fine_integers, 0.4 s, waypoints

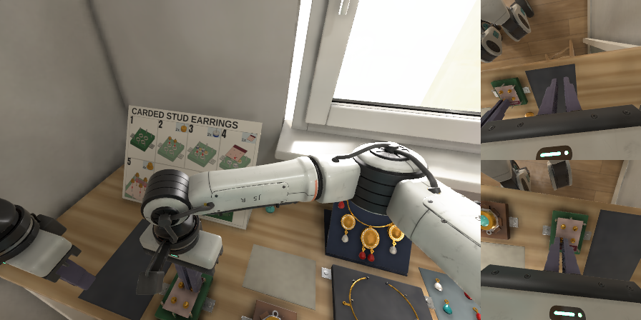R 365 67 45, 0 0 -100, 40 92 0, 7. L 375 275 90, 12 -5 -99, 39 92 0, 15. Base. Camera 157 -10 515, 80 -9 -60, -11 -99 0
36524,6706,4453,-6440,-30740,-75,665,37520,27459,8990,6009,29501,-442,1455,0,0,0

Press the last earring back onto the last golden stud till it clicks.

36509,6705,3502,-6458,-30741,-126,44,37484,27372,8950,6012,29501,-442,1455,42,-13,-9
